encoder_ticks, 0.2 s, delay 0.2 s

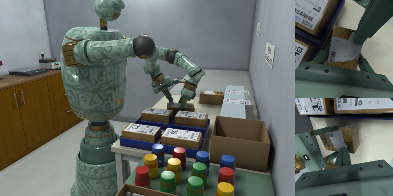R joints 107 -2 -114 110 82 -83 42, 425 77 94, 47 13 -87, -84 -22 -49, 0. L joints 86 18 -93 74 136 -106 -77, 474 71 52, -39 -11 -91, -26 97 0, 81. Torso joints 291. Base. Camera 737 -1071 475, -35 89 -30, 93 36 -2
3267,2025,746,3296,2976,1107,2521,0,3028,2256,989,2885,3599,837,1171,81,291,0,0,2048

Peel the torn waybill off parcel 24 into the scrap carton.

3233,2113,768,3354,2870,1177,2529,0,3023,2256,989,2884,3588,842,1168,76,292,0,0,2048
